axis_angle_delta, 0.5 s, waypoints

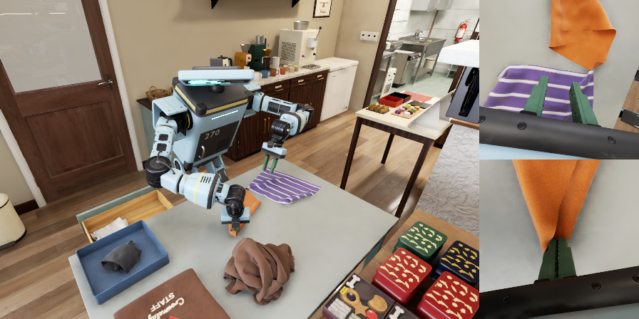R 537 -271 826, -14 12 -98, 64 77 0, 2. L 441 28 951, 4 -37 -93, -99 -11 0, 32. Base. Camera 1137 -799 1649, -63 58 -51, 67 74 0

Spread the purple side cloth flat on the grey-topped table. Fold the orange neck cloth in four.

right position: 0.3 4.2 0.0; rotation: -0.03 0.03 1.00 0.8; gripper: 0.3
left position: 0.1 0.0 0.0; rotation: -0.46 0.86 0.23 0.1
base: 0.1 -3.2 -0.8
